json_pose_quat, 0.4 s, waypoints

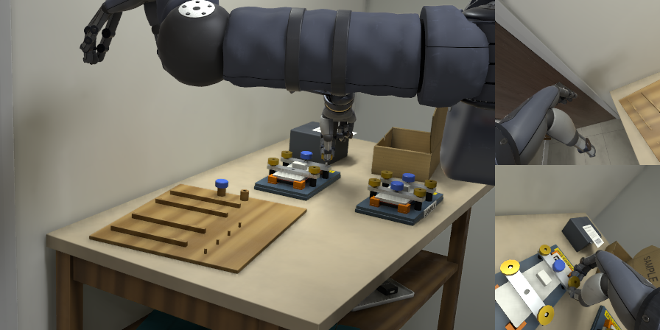R 418 -632 74, 0 -2 -100, 18 -98 1, 18, tips 15 30 124, 24 63 125, 6 62 126, -10 43 56, -22 42 51. L 611 -4 358, 0 0 -100, -100 0 0, 96, tips 15 12 123, 21 -106 124, 4 -106 125, -13 -107 122, -28 -104 102. Base. Camera 72 1142 578, 28 -92 -29, -95 -30 6
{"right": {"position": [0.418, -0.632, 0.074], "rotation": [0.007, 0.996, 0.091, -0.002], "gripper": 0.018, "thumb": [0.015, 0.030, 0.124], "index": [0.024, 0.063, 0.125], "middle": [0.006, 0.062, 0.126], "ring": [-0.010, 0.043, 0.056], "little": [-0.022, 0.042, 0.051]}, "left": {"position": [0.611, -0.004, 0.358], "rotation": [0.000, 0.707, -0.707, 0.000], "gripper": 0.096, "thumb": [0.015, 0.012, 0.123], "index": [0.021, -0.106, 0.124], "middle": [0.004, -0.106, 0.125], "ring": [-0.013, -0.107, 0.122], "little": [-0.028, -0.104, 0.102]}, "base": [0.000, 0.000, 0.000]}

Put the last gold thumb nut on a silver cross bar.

{"right": {"position": [0.418, -0.633, 0.066], "rotation": [0.008, 0.996, 0.091, -0.003], "gripper": 0.003, "thumb": [0.015, 0.040, 0.122], "index": [0.023, 0.059, 0.124], "middle": [0.006, 0.055, 0.123], "little": [-0.021, 0.042, 0.051]}, "left": {"position": [0.611, -0.003, 0.357]}}
